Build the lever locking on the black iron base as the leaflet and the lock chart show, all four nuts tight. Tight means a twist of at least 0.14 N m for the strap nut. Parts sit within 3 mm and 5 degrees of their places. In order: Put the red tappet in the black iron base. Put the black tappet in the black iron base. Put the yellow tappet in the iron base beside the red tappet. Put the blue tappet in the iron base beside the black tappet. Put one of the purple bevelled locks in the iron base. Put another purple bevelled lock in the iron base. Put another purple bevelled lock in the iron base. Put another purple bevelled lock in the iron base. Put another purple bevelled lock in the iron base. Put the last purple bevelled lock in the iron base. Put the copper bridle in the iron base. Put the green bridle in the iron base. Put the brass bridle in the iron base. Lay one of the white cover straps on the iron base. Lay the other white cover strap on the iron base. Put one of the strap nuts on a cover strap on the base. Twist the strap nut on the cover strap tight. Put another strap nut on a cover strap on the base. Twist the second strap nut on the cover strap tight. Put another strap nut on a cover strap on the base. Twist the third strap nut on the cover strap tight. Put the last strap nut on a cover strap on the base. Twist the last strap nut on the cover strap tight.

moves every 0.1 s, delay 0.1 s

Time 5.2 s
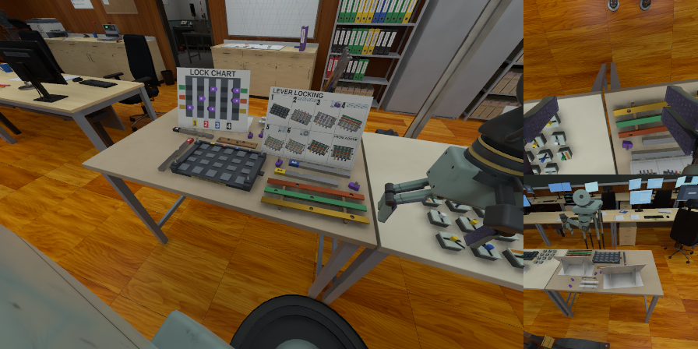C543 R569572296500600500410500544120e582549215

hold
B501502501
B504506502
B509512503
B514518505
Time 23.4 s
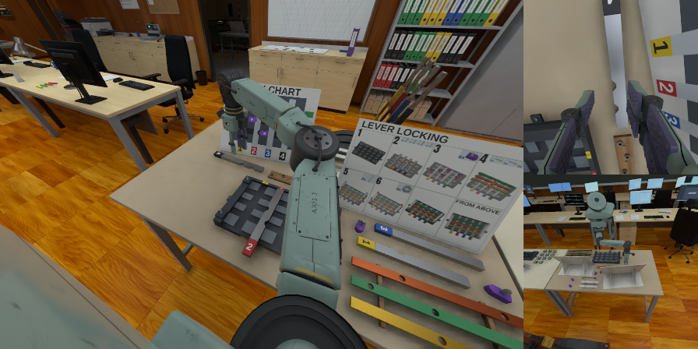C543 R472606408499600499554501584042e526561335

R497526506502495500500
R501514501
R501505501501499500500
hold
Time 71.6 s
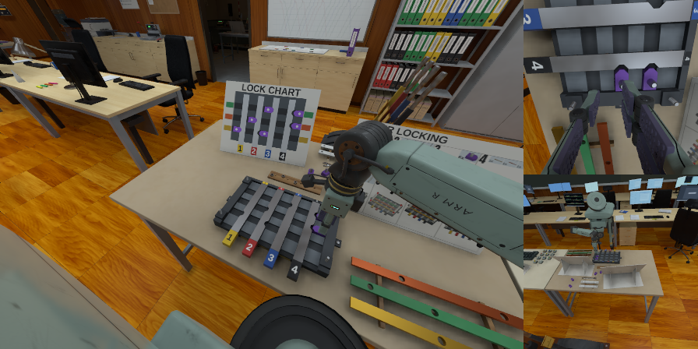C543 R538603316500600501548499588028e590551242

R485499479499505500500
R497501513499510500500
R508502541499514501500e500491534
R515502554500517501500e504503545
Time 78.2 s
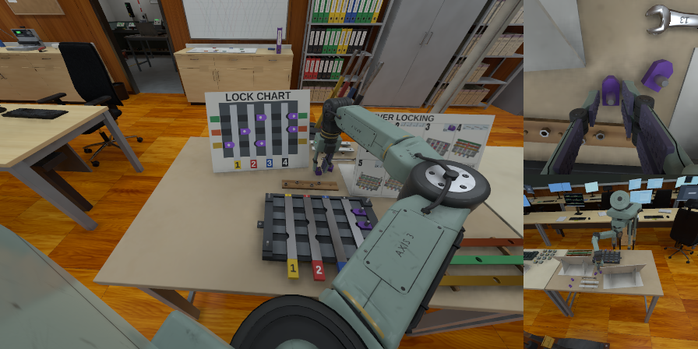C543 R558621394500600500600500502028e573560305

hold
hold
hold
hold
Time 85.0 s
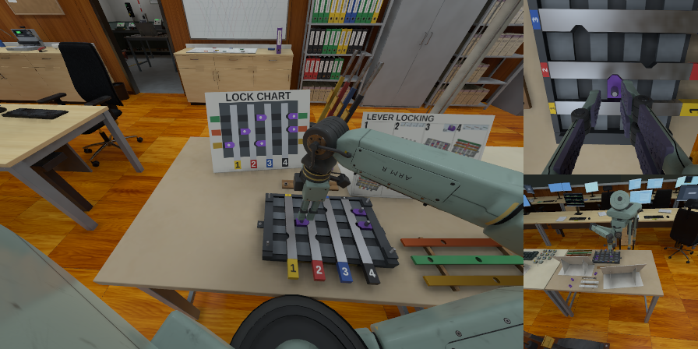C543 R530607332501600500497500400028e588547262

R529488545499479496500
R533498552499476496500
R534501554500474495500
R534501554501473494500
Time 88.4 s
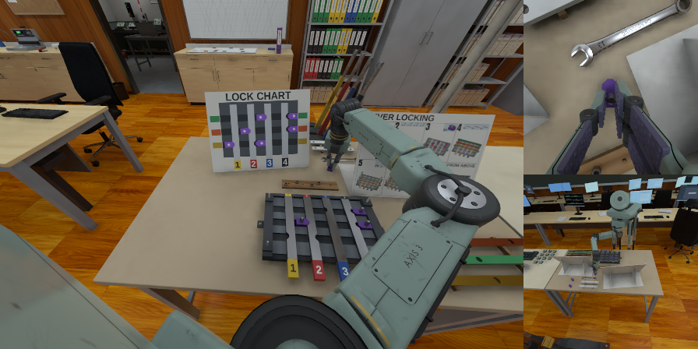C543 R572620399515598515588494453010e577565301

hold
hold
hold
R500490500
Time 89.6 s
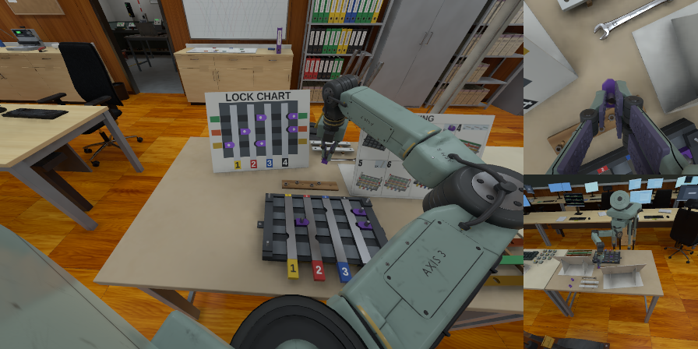C543 R557601388516598515586494449010e578555295

R481501439499541501500
R489500435499547501500
R492502436498547501500
R494508440498543501500
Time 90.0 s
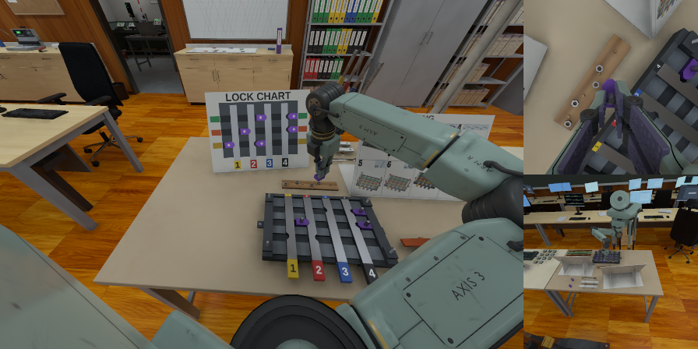C543 R547601363521598505546495412010e582548283

R495516447499536501500
R496522464499524501500
R498523483499511501500e505509495
R499516496
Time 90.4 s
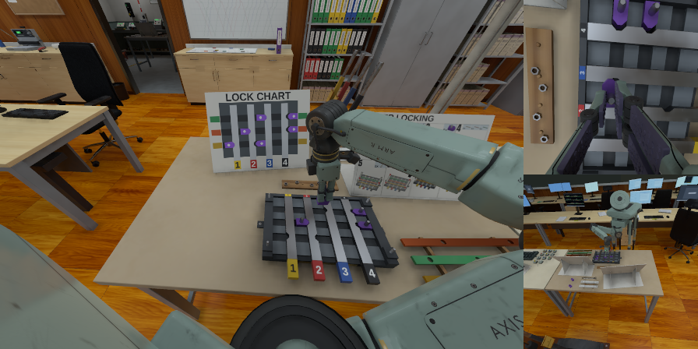C543 R545607342520598494498495400010e584544272

R500506499
hold
hold
hold
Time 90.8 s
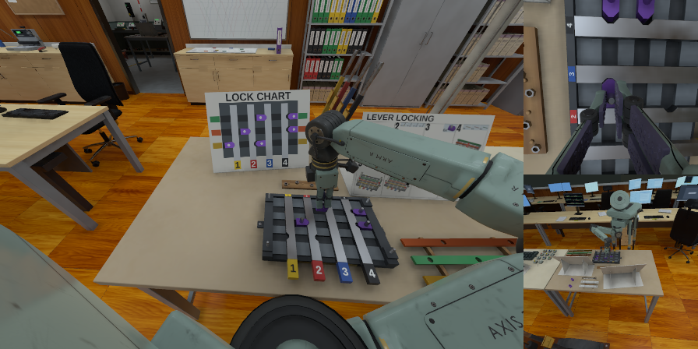C543 R545611341519598493495494400010e585547271

R498502500501501500500
R497503499503501500500
R498504498505500499500
R499504498506500499500
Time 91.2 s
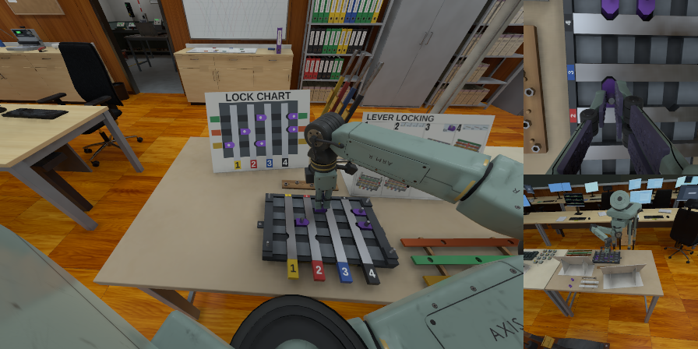C543 R544612341519598496494497400010e586547271

R500505498507500500500
R500504499507500500500
R500504499
R500503500
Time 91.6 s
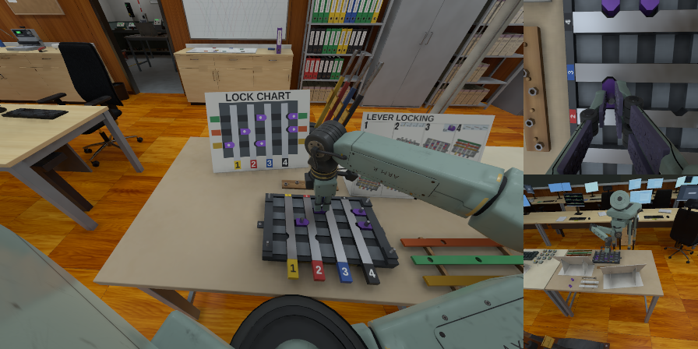C543 R544614340520598505494506400010e587548266

R500503499
R500501498
R500500500495500500500
R501501502490500501500
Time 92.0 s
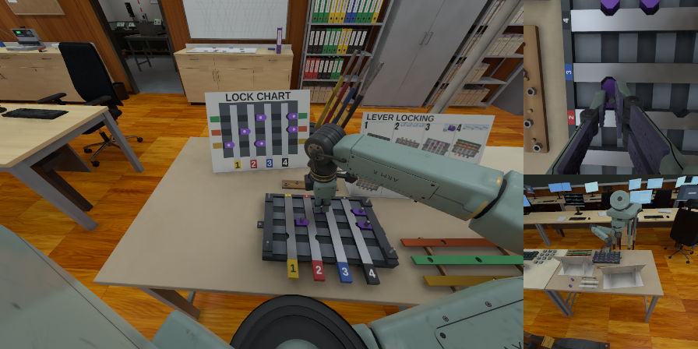C543 R544615340520598505494506400010e587548266

R501502503490500501500
R502503502494500500500
R502502501497500500500
R501502501499500500500
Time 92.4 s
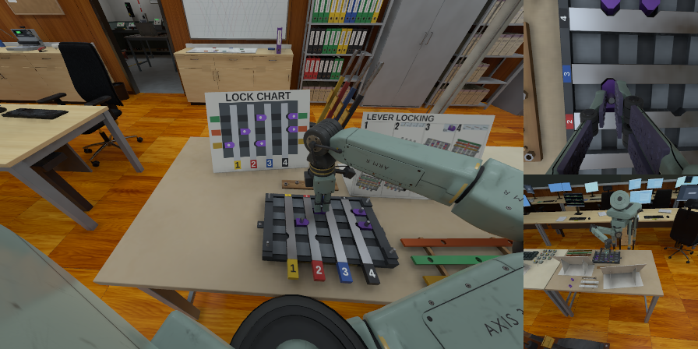C543 R545616341519598493494494400010e586548272

hold
hold
R500501500500500500511
R500500500
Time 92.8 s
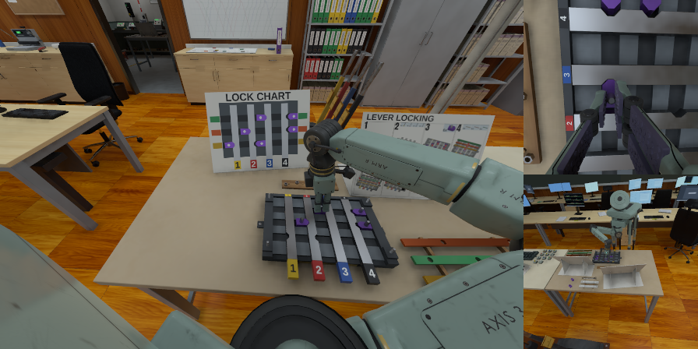C543 R545616341519598493494494400010e586548272

hold
hold
R500499500
R500492500
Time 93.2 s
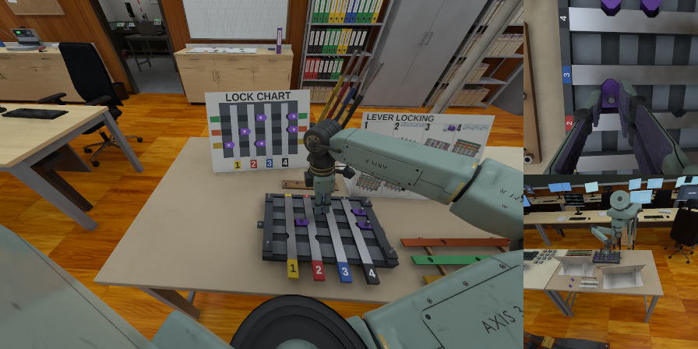C543 R545616341519598493494493400021e586548273

R500483500500499500507
R496473498500490500500
R490468495500479500500
R483472491500469500500e500497493
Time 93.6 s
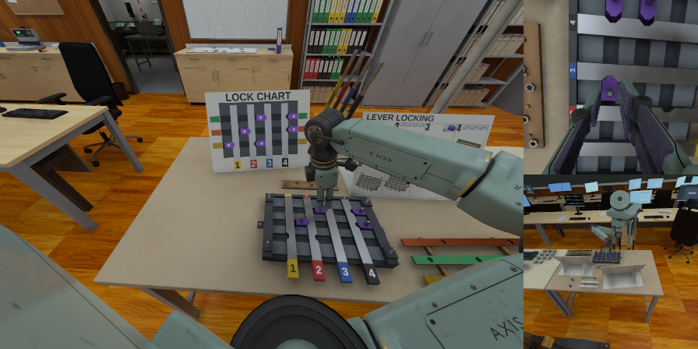C543 R544608340520598494504494400028e585546271

R477482489500465500500e503504496
R473493487500464500500e504508499
R472499487500467500500e503508501
R475501488500473500500e502508503
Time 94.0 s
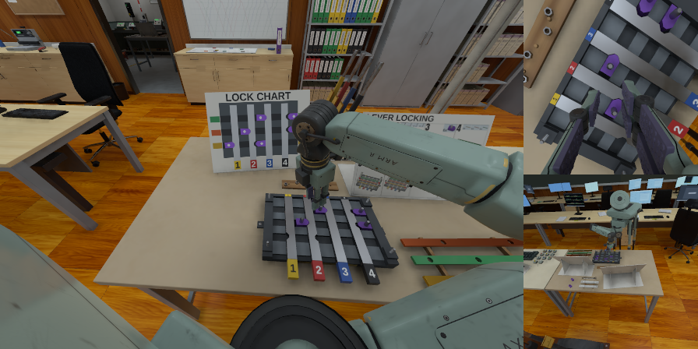C543 R534601335520598505551494414028e586546269

R480500490500481500500
R488500494500490501500
hold
hold
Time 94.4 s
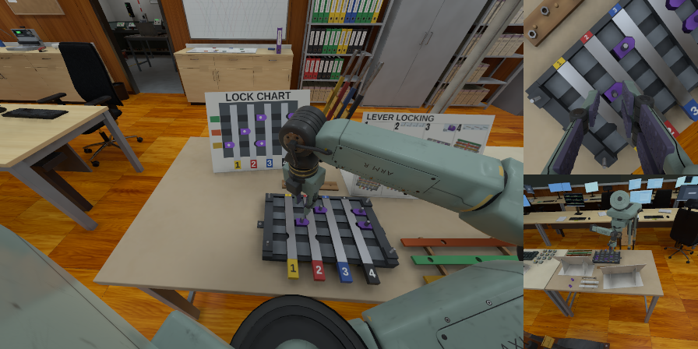C543 R527601332518598511570494429028e586548270

hold
B499500499
B497502496
B493505490
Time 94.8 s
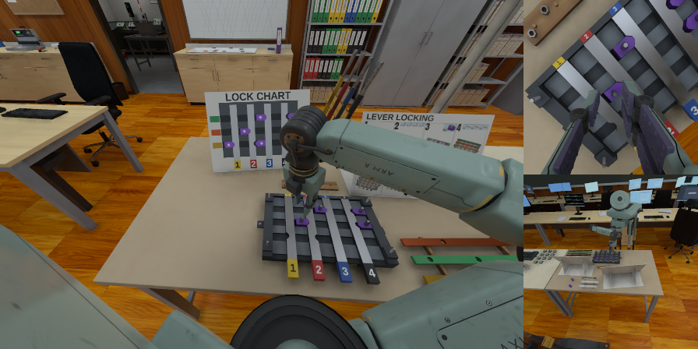C543 R527601332518598510570495429028e586548270

B489509484
B484512478
B480515473
B477518467
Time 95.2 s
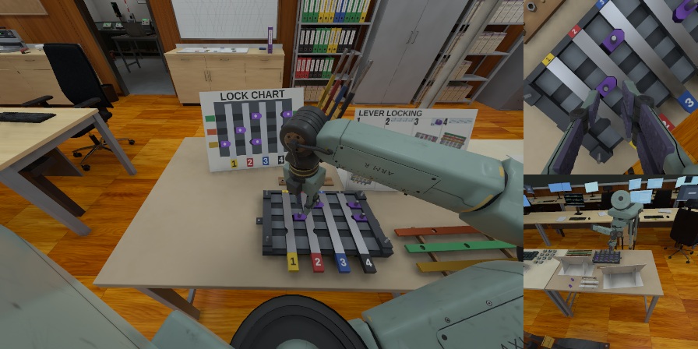C543 R527601332518598510570495429028e587548271

B474522462
B470525457
B466527452
B463530447
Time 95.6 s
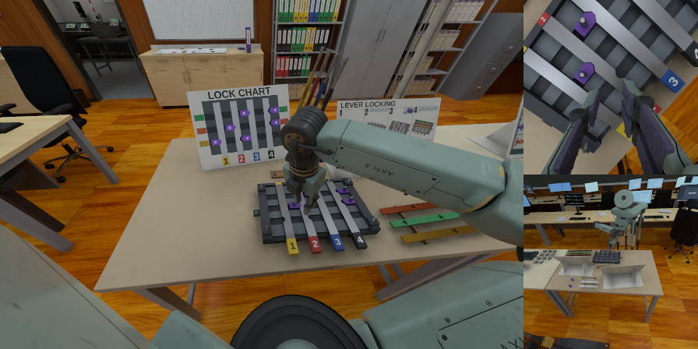C543 R527601332518598510570495429028e587548273

B461532443
B458535438
B455537435
B452540430
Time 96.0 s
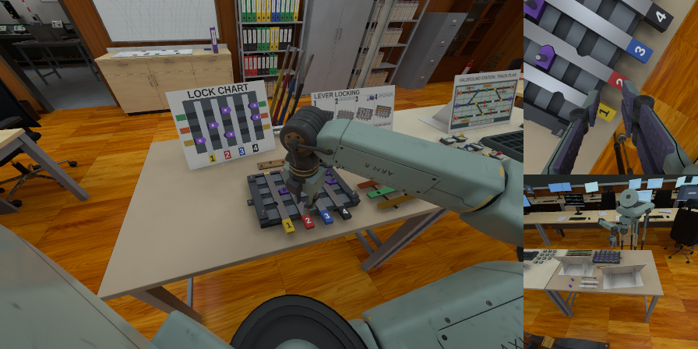C543 R527601332518598510570495429028e587548274

B451542427
B448545423
B448545424
B445547420
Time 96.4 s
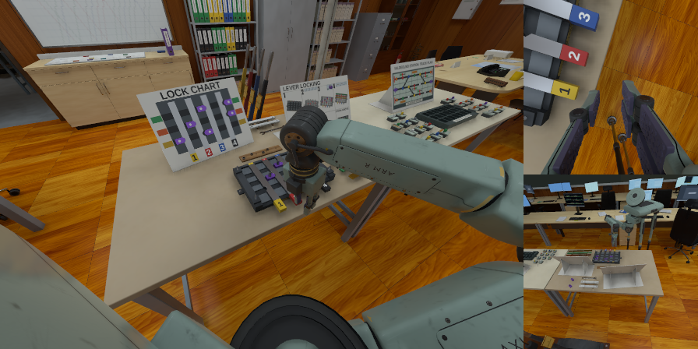C543 R527601332518598510570495429028e588548275

B444549417
B443550415
B444549416
B442550414
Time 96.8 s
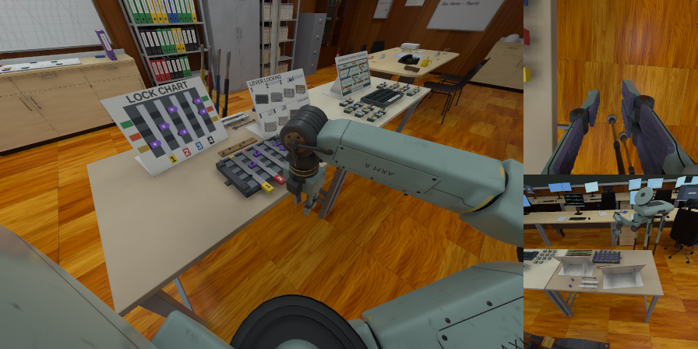C543 R527601332518598510570495429028e588548275

B442550414
B441551413
B442551414
B443550416
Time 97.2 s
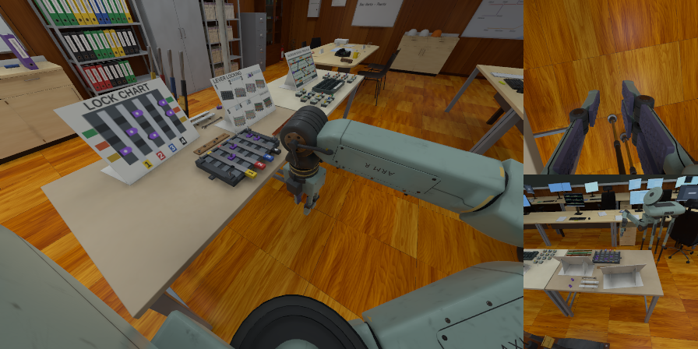C543 R527601332518598510570495429028e588548275

B444549417
B446547419
B446546420
B448545423
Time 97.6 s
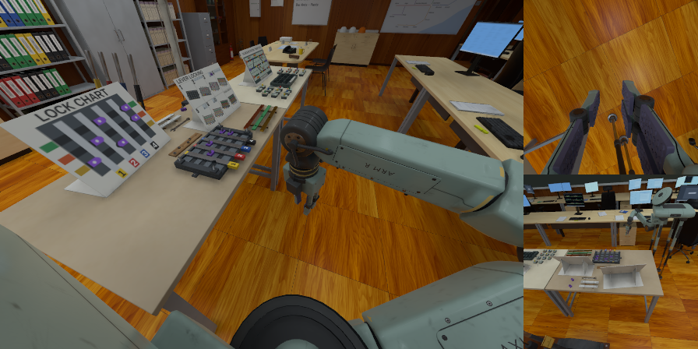C543 R527601332518598510570495429028e588548275

B448544424
B451542428
B453540431
B455538434
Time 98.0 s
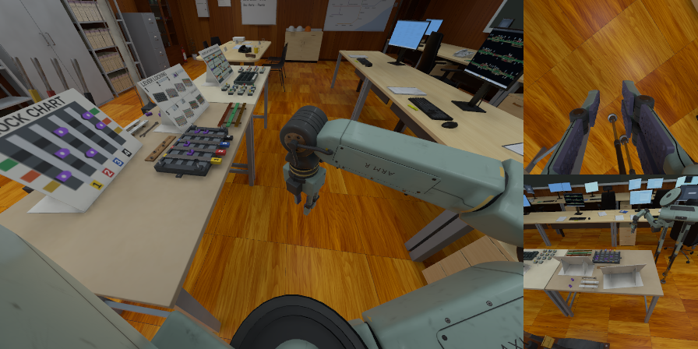C543 R527601332518598510570495429028e588548274

B458534439
B461532443
B464530447
B466528451
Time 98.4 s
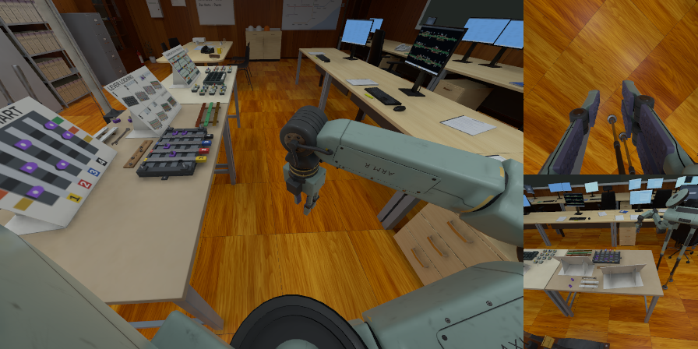C543 R527601332518598510570495429028e587548273

B470524457
B474521462
B478517468
B481514474
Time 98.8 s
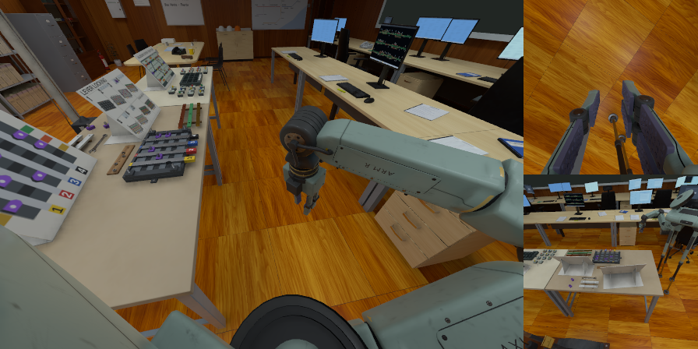C543 R527601332518598510570495429028e587548272

B484512479
B488509484
B493506489
hold
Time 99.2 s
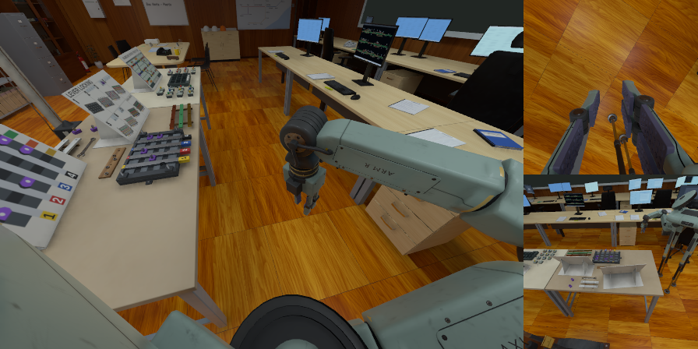C543 R527601332518598510570495429028e587548271

hold
hold
hold
hold
hold
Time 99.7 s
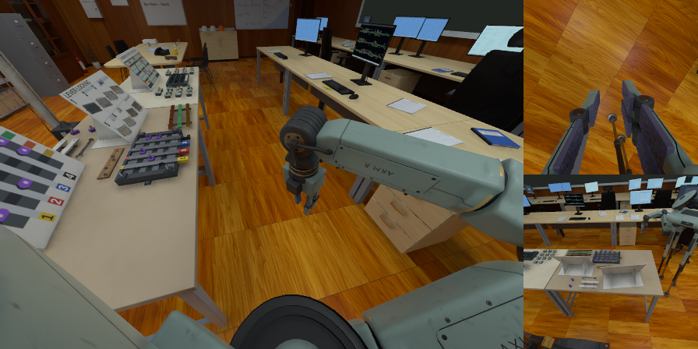C543 R527601332518598510570495429028e586548270

B499502500
B497504501
B494506501
B492508501
B490511501
